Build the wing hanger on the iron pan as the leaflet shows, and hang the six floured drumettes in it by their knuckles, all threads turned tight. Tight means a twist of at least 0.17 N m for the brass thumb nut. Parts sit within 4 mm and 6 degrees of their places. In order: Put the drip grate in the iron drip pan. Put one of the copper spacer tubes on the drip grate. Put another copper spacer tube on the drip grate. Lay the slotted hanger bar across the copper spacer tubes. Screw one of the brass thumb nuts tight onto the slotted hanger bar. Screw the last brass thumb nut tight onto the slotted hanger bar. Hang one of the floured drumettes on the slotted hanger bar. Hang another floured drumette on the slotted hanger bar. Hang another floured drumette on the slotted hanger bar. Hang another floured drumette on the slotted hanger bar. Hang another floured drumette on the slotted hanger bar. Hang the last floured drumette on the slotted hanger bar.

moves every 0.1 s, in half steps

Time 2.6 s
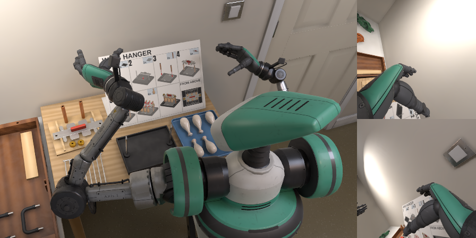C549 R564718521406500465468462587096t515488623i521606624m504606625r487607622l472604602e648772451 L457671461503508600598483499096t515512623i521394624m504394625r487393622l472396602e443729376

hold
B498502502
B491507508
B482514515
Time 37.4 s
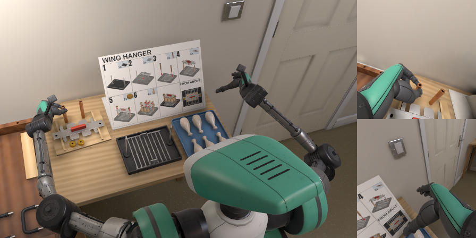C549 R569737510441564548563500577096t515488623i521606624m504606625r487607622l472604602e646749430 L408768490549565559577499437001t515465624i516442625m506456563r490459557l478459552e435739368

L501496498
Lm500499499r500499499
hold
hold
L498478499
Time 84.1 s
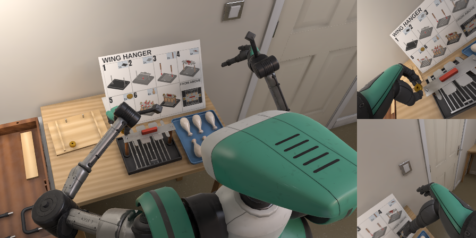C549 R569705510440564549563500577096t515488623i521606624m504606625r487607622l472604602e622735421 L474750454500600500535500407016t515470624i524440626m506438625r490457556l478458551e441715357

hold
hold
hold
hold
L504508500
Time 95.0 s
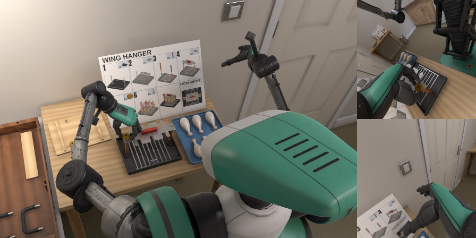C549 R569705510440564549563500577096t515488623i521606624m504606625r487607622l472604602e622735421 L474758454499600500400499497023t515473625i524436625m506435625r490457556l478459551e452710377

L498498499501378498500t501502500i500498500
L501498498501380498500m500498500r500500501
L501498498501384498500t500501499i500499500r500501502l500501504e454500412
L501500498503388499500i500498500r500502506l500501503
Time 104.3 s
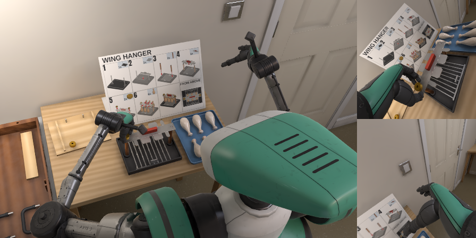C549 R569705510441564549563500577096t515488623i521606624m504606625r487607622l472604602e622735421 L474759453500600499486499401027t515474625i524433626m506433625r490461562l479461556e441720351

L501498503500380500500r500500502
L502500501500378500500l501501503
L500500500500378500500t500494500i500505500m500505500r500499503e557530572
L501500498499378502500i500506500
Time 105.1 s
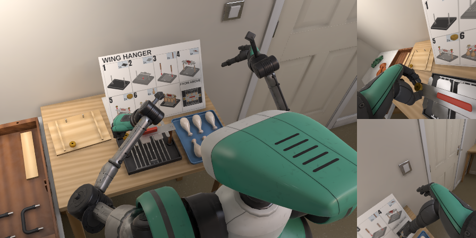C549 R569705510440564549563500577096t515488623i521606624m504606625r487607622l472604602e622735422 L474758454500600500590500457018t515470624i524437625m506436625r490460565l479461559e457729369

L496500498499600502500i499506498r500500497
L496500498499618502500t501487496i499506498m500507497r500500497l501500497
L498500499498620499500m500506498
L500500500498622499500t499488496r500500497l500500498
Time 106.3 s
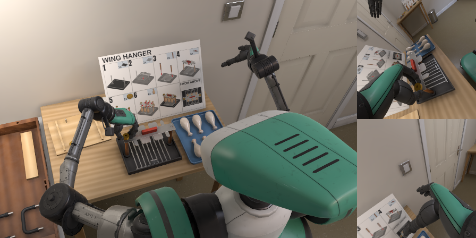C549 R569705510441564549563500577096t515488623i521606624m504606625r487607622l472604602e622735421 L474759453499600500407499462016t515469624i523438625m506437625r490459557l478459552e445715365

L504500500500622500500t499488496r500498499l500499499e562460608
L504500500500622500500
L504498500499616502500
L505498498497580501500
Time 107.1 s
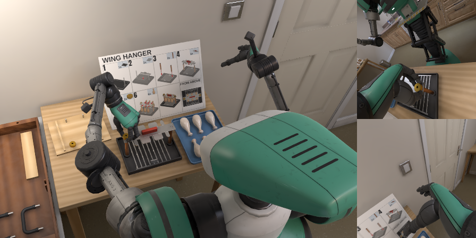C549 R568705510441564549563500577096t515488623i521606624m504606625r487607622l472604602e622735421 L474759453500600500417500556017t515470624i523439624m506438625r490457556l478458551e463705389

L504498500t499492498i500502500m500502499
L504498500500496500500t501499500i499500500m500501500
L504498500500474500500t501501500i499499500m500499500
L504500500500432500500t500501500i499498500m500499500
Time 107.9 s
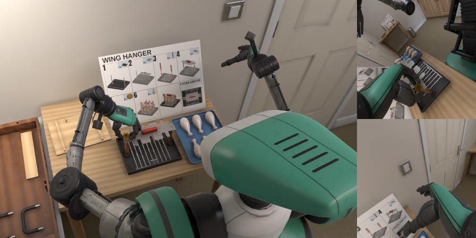C549 R569705510440564549563500577096t515488623i521606624m504606625r487607622l472604602e622735421 L474759454499600500402499479024t515474625i523436625m506435625r490457556l478458551e447713370

L500498500501380498500i500498500m500499500r500501502l500501501
L500498500501384498500m500499500e459496419
L501498498503388499500m500498500r500503503l501503503e477506438
L501500498503390499500t500500501i500498501r500501505l501501505e500532457
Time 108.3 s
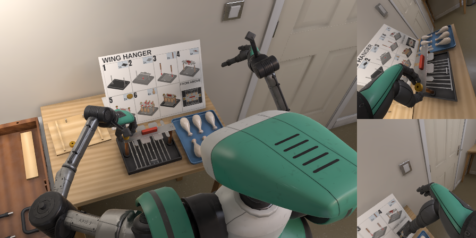C549 R569705510440564549563500577096t515488623i521606624m504606625r487607622l472604602e622735421 L474759453499600499447499415025t515474624i523434625m506433625r490459558l478460552e439714354

L501502498500386500500r500501504l501501504
L499500502500382500500r500500503
L499498502502380501500r500500502l500500502
L500500500502380501500m501500501r500500502
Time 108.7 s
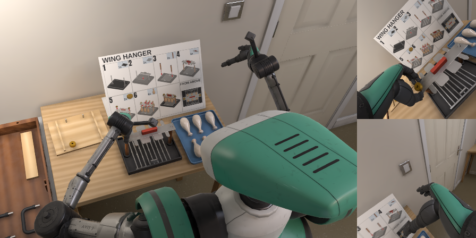C549 R569705510441564549563500577096t515488623i521606624m504606625r487607622l472604602e622735421 L474759453501600499523499403027t515474625i523432626m506432625r490460562l479461556e443722353

L500500500499380502500t500496500i501505500m501502501r500500504l500500503
L501500498499380502500t500494500i501506500m500504501
L503500499499390502500m500506500
L503500499499430502500t500497499i499502499m500501499
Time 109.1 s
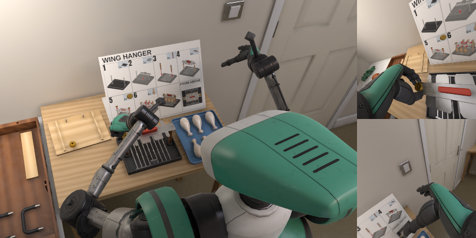C549 R569705510441564549563500577096t515488623i521606624m504606625r487607622l472604602e622735421 L474759453501600501586500449019t515471625i525437626m506436626r490460566l478461559e455729367

L501500498497482501500t501493497i499504498m500502498r500500498l500500498
L498500499497546501500t502489496i498506497m500504497r500500497l501500497
L496500498499592502500t501493498i499505498m500503498e436478441
L496498498499616502500m500502499r500500497l501499497
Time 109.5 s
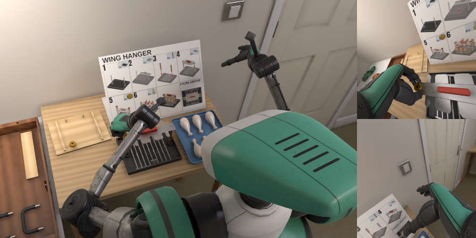C549 R569705510440564549563500577096t515488623i521606624m504606625r487607622l472604602e622735421 L474759453500600499575500434017t516469624i524437625m506437624r491460564l479461557e452728364

L498498499500622500500t500491498i499505499m500502500r500500497
L500498500500622500500t499490497i499506498m500503499l500500498
L500498500501620498500t499489497i499507498m500504499r499500497l500500498
L500498500501618498500l500500498e471460482
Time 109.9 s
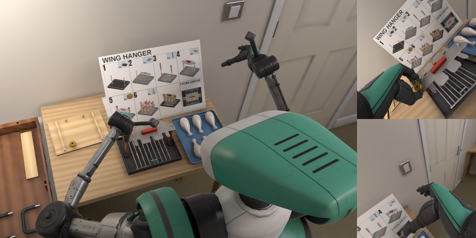C549 R569705510440564549563500577096t515488623i521606624m504606625r487607622l472604602e622735421 L474759453499600498502499400017t516469624i524437625m506436624r490460560l479460554e442721352

L499498502501614498500r500499497l500499498
L499498502501610498500l500499498
L502498501501610498500
L502498501501614498500r500499498l500499499
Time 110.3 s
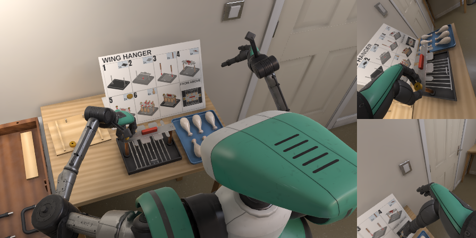C549 R569705510441564549563500577096t515488623i521606624m504606625r487607622l472604602e622735421 L474759453499600499432498426017t516468624i524437625m506436625r490459558l478459552e441717356

L504498502501618498500
L504498500501620498500
L505498498500622500500r499499499e559458606
L505498498500622500500
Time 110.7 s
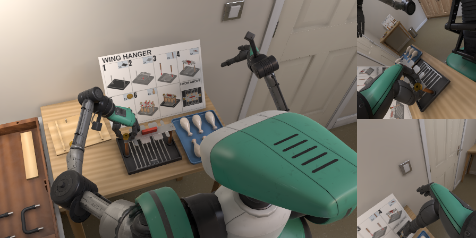C549 R568705510441564549563500577096t515488623i521606624m504606625r487607622l472604602e622735421 L474759453500600501400500499017t515469624i524438625m506437624r490458556l478458551e450713375

L504498500499620502500
L505498498499588502500
L505496498499544502500t499487496i499505499r500499500
hold
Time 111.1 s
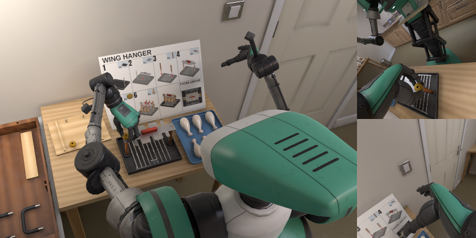C549 R569705510441564549563500577096t515488623i521606624m504606625r487607622l472604602e622735421 L474759454500600501417500555017t516470624i524439625m506438624r490457556l478458551e462706389

hold
hold
L505498498499496502500t500491497i499503499m500501499
L504498500499486502500t500498500i500501500m500501500
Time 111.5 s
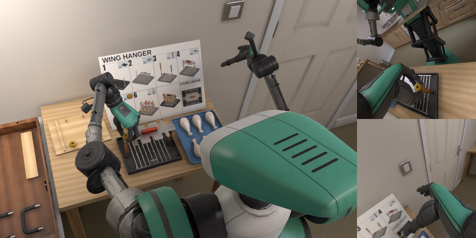C549 R569705510441564549563500577096t515488623i521606624m504606625r487607622l472604602e622735421 L474759453500600500417500555017t515470624i524439625m506438624r490457556l478458551e463705389

L504500500500450500500t500501500i500499500m500499500
L502500501500410500500t500501500i500498500m500498500e430534428
L498500499500386500500t500501500i500498500m500497500
L496500498500380500500t501501500i500497500m500497500
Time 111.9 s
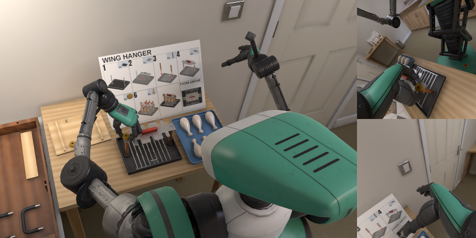C549 R569705510440564549563500577096t515488623i521606624m504606625r487607622l472604602e622735421 L474759454499600500400499508022t514474625i524437625m506436624r490457556l478458551e452711378

L497498496500378500500
L499498497501378498500i500497500r500501502l500501501
L500498500503382499500m500499501r500502503l501502503e454500412
L500500500503386499500i500498500m500498501r500502506l501502505e470500429
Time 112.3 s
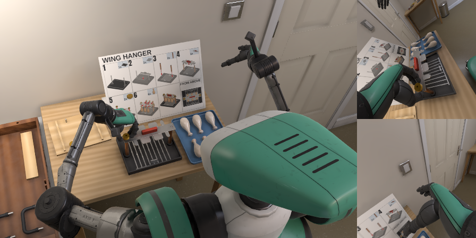C549 R569705510440564549563500577096t515488623i521606624m504606625r487607622l472604602e622735421 L474759453499600499426499432025t516474625i524434625m506434625r490458558l478459552e441715358

L503500499503388499500r500500504l500500504e493526449
L501502498501388498500r500501503l500500503e512544470
L500502500500384500500t499500500r500500502
L499498502502382501500r500500502l500500502
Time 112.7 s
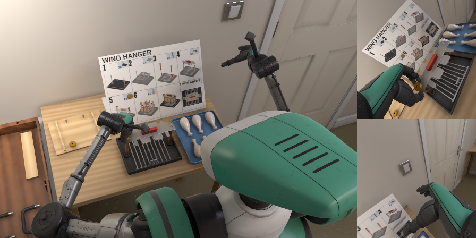C549 R569705510440564549563500577096t515488623i521606624m504606625r487607622l472604602e622735421 L474759453501600499495499400027t515474625i524433625m506432625r490459563l478460557e442721351

L500498500502380501500r500500502
L500500500499380502500t500498500m500501500r500501503l501501502e551534561
L500498500499380502500t500494500i500504500m500505500e560524578
L502498501499380502500
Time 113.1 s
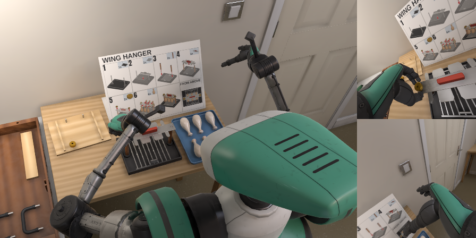C549 R569705510441564549563500577096t515488623i521606624m504606625r487607622l472604602e622735421 L474759453501600500570499428024t515472625i524433625m506434625r490460566l479461559e450727362

L503498499499412502500i500504500m500505500
Lt501497499i499500500m500500499
L499500497498524504500t501493498i499503499m500503498r500500498l500499499
L498500499499578502500t502489497i499504499m500504498r500500497l501500497e445482450
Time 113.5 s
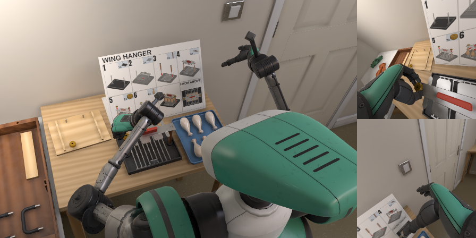C549 R569705510440564549563500577096t515488623i521606624m504606625r487607622l472604602e622735421 L474759454500600500589500454019t515470624i523435625m506436625r490460566l479461559e457729368

L498500499499610502500t501491498
L498500499500620500500t500490497i500505499r500500497l501500497
L500500500500622500500t500488496i499506498m500504498r500500497
L499500502500622500500m500505498l500500498
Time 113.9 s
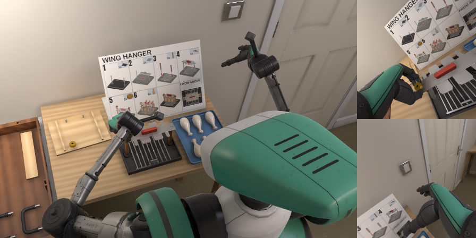C549 R569705510440564549563500577096t515488623i521606624m504606625r487607622l472604602e622735421 L474759453500600499530499405017t516468624i524436625m506437625r490460562l479461556e444723355

L501500503500618500500r500500497l500500498e467458473
L500498500501614498500l500500498
L500498500501612498500t499488497r500499497l500499498
L502500501501610498500
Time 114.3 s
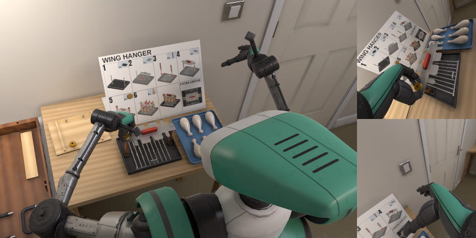C549 R569705510441564549563500577096t515488623i521606624m504606625r487607622l472604602e622735421 L474759453499600499454499411017t515468624i523436625m506437624r490460559l479460553e440716353

L504498502501612498500
L504498502501616498500r500499499l500499499
L504500500500620500500
L504500500500622500500e555466605
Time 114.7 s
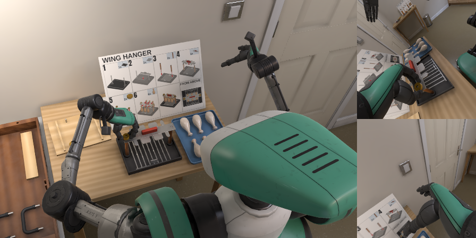C549 R569705510441564549563500577096t515488623i521606624m504606625r487607622l472604602e622735421 L474759453500600500405500470017t515469624i523436625m506438624r490459557l478459552e446715367

L505500498500622500500t500488496r499499499l500499499
L505498498499620502500
L505498498499604502500
L505498498499562502500
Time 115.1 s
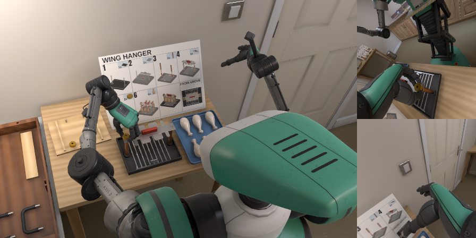C549 R569705510441564549563500577096t515488623i521606624m504606625r487607622l472604602e622735422 L474759454501600501412500547017t515470624i523437625m506439624r490458556l478458551e460707387

Lt500486496i500504499m500502499r500499499
hold
L504498497
Lt499488496i499503499
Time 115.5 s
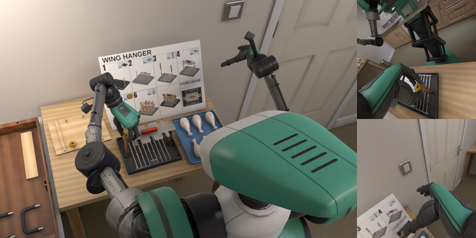C549 R568705510441564549563500577096t515488623i521606624m504606625r487607622l472604602e622735422 L474759454501600501417500556017t515470624i524437625m506438624r490457556l478458551e463706389

L505498498499498502500t500495499i500501500m500501500
L505498498499492502500t500501500i500499500m500499500
L503500499499458502500t500501500e467512469
L501502498499416502500t500501500i500498500m500498500
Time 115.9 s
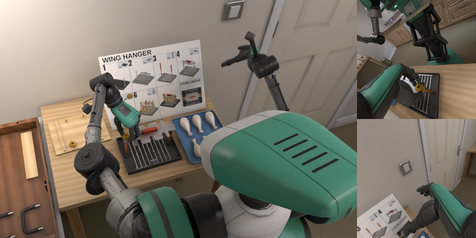C549 R569705510440564549563500577096t515488623i521606624m504606625r487607622l472604602e622735421 L475759454500600500412500547021t515473625i524437625m506438624r490457556l478458551e461707387

L496500498500388500500t500501500i500497500m500497500
L496500498500380500500i500498500
L496500498500378500500e429526391
L498500499503378499500m500498500r500501502l500501501
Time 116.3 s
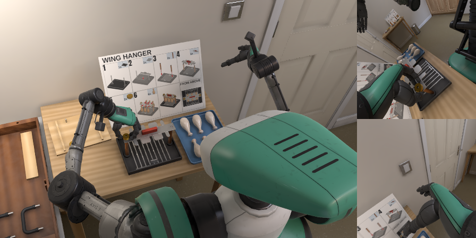C549 R569705510440564549563500577096t515488623i521606624m504606625r487607622l472604602e622735421 L474759454499600499404499471025t515475625i524434625m506435624r490457556l478458551e446714368

L499500497503382499500i500499501m500498501r500502506l501503503
L501498498503386499500i500498501m500498501r500502506l500501504
L501498498501388498500r500501503l500501503e490522447
L500500500501388498500i500499500m500499500r500500502l500500502e509540466
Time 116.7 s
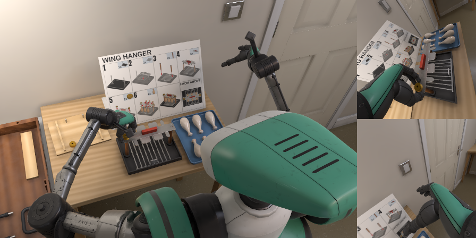C549 R569705510440564549563500577096t515488623i521606624m504606625r487607622l472604602e622735421 L474759453499600499454499411026t515474625i524433626m506433625r490459561l478460555e439715353

L500500500500386500500r500500502l501500502
L500500500502382501500
L500500500502380501500r500500502l501500502
L500500500502378501500r500500502l500500502
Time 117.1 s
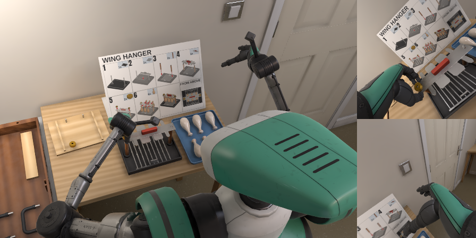C549 R569705510441564549563500577096t515488623i521606624m504606625r487607622l472604602e622735421 L474759453501600500531499405027t515474625i524433625m506432625r490459563l479460557e444723354

L500498500499378502500t500494500i500505500m500504500r500500503l500501503
L501498498497380501500
L504498497497406501500i500505500m500504500
L503500499498450504500t500497499i500501500m500500499
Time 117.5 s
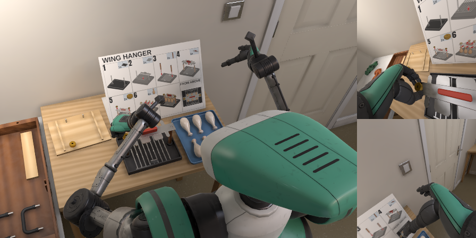C549 R569705510441564549563500577096t515488623i521606624m504606625r487607622l472604602e622735421 L474759453501600501589499454019t515470625i524436626m506436625r490459566l478461560e457729368

L500500500498510504500t501493498i499504499m500502499r500500498l501499498
L498500499499568502500t502489496i499506497m500504498r500500497e451484456
L496500498500604500500t502491497i499505498m500503499l501499497
L496500498500618500500t501490497i499506498m500504499r500500497
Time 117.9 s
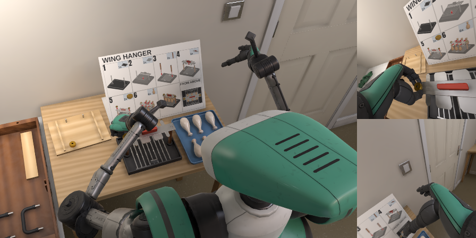C549 R569705510440564549563500577096t515488623i521606624m504606625r487607622l472604602e622735421 L474759453500600500569500428017t516469624i524437625m506437624r490459564l479460557e451727362

L497498501500622500500t500489497i499507498r500500497l500500498
L499498502500622500500t499487497i499508498m500504499r500500497l500500498
L500500500500620500500m500504499r500500497l500500498
L502498501501616498500t499487496l500499498e474460493
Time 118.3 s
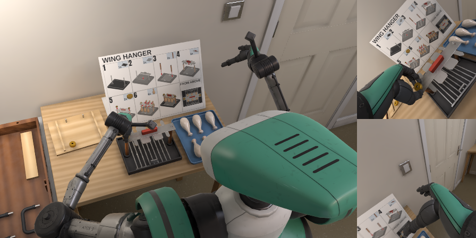C549 R569705510440564549563500577096t515488623i521606624m504606625r487607622l472604602e622735421 L474759453499600499494499400016t516469624i524437625m506437624r490460561l479460555e442720352

L501500503501612498500m500505498r500499497l500499498
L501500503501610498500l500499498
L502500501501610498500
L502500501501614498500r500499498l500499498
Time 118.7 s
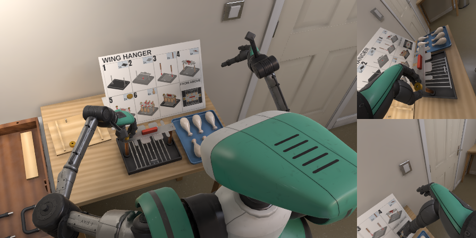C549 R569705510441564549563500577096t515488623i521606624m504606625r487607622l472604602e622735421 L474759453499600500427499432016t515469624i524438625m506437624r490459558l478459552e442717358

L504500502500618500500
L504500500498622499500e557470606
L505500498498622499500
L505500498499622502500
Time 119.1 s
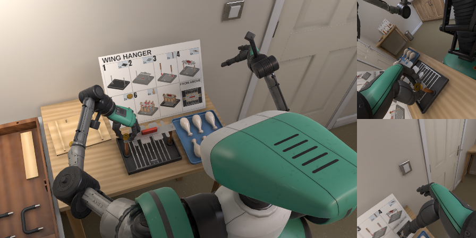C549 R569705510441564549563500577096t515488623i521606624m504606625r487607622l472604602e622735421 L474759454500600501400500507016t515469624i524438625m506438624r490458556l478458551e452712377

L507498499499612502500
L505498498497572501500
hold
hold
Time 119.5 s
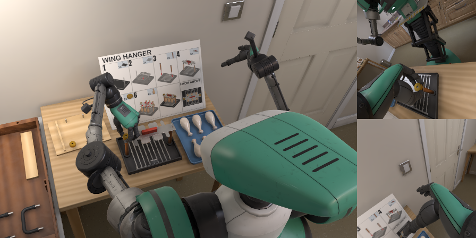C549 R569705510441564549563500577096t515488623i521606624m504606625r487607622l472604602e622735421 L474759454500600500417500556016t516470624i524439625m506439624r490458556l478458551e463706389

Li498505499m500503499r499499499
L505498498499498502500t499493499i499502500m500501500r500499500
L505498498499488502500t501500500i501500500m500500499r500501500
L504500500500450500500t500501500i501499500m500499500r500501500e456518460
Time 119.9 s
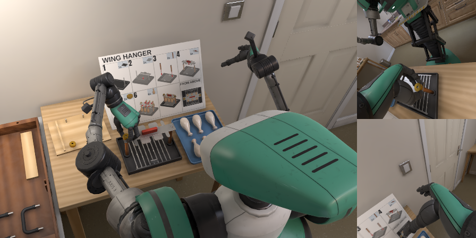C549 R569705510441564549563500577096t515488623i521606624m504606625r487607622l472604602e622735421 L474759454500600500415500553018t516471625i524438625m506438624r490458556l478458551e463706389

L503500499500410500500t500501500i500498500m500498500
L498500499500386500500t500501499i500497499m500497500
L496500498501380498500i500497500
L497500496501378498500i500497500
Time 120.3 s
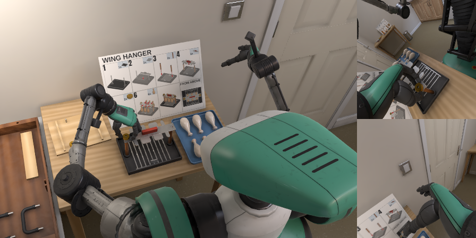C549 R569705510440564549563500577096t515488623i521606624m504606625r487607622l472604602e622735422 L474759454499600500401499488023t516474624i525436625m506436624r490458556l478458551e449713372

L499500497501378498500m500499500r500500501e444512397
L500500500501382498500
L500500500501384498500t499500500i500499500r500500502l500501501e472504430
L501500498501386498500i500499500m500498501r500500504l500502504e496532448
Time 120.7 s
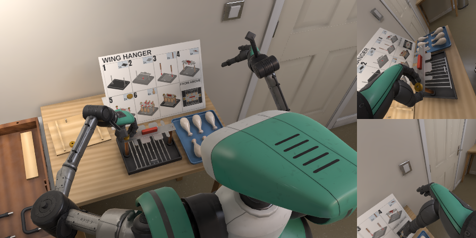C549 R569705510440564549563500577096t515488623i521606624m504606625r487607622l472604602e622735421 L474759454499600499441499419024t516474624i524434625m506435624r490458557l478458551e440715355

L501500498503386499500l500501503
L500500500502384501500i499499501r500500503e519540494
L500500500500382500500r500501503l501500502
L500500500500380500500r500501503
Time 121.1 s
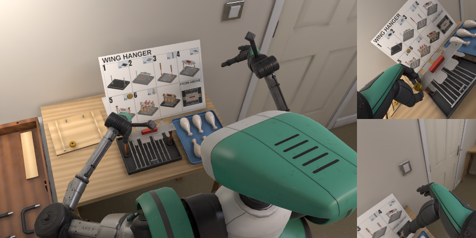C549 R569705510441564549563500577096t515488623i521606624m504606625r487607622l472604602e622735421 L474759453501600500516499401025t516474624i524434625m506433625r490459561l478459554e443723352

L500500500499380502500i500501500m500500501r500501505l501501505
L500500500499380502500t499496501i500505500m500504501
L501500498499382502500l500501503
L502500496499418502500t500496500m500505500
